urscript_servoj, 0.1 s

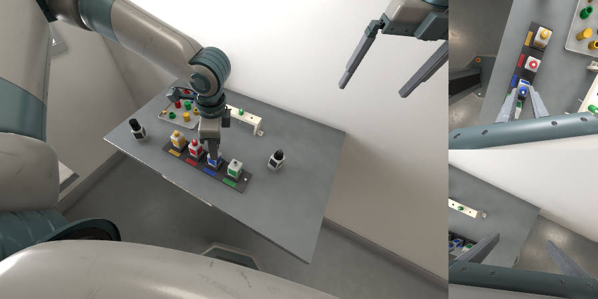R joints 120 42 -103 101 -67 93 -124, 584 -242 268, 0 0 -100, 0 -100 0, 128. L joints 111 32 -114 134 95 -69 -162, 426 125 84, 0 0 -100, 98 20 0, 31. Torso joints 671. Base. Camera 126 17 536, 56 14 -81, 25 -97 0
servoj([2.0911, 0.7377, -1.8027, 1.7541, -1.1777, 1.6270, -2.1578]) # right
rq_move(0) # right
servoj([1.9442, 0.5606, -1.9865, 2.3356, 1.6598, -1.2084, -2.8200]) # left
rq_move(193) # left
set_torso([0.671])
set_base([0.000, 0.000, 0.0000])

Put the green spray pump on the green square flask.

servoj([1.9512, 0.5606, -1.9804, 2.3347, 1.6714, -1.2123, -2.8254]) # left
set_base([0.000, 0.000, 0.0004])
